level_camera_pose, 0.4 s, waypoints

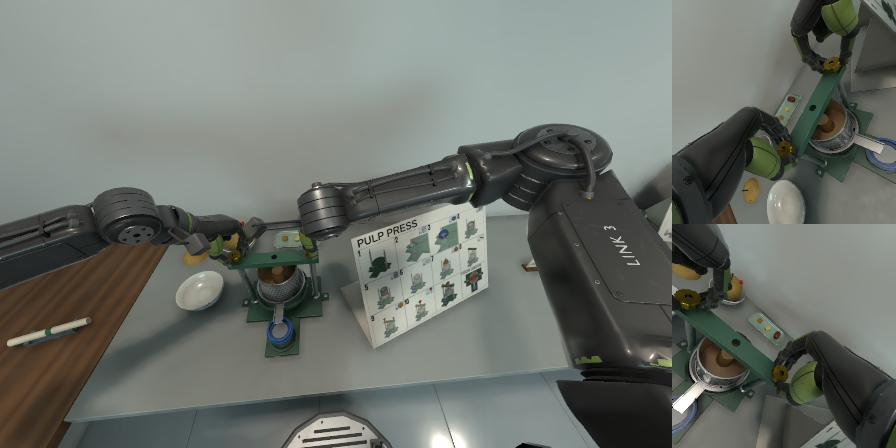R -57 400 343, -1 100 0, -22 -1 98, 19, tips 11 29 124, 26 62 126, 6 64 125, -10 42 56, -22 42 51. L -231 405 326, 0 100 0, -46 0 -89, 19, tips 21 -30 124, 23 -64 125, 5 -65 124, -10 -42 56, -22 -42 51. Base. Camera 624, 0 68 73, 100 0 0
R486600336499600500478499598019t500500500i500500500m500500500r500500500l500500500 L442601332500600500454500411019t500500500i500500500m500500500r500500500l500500500 B500500500

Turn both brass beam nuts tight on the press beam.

R487600336500600500479500598023t499497500i500503500m500503500r500500501l501500500 L443601331500600500454500411023t500503500i500497500m500497500r500500501l501500501
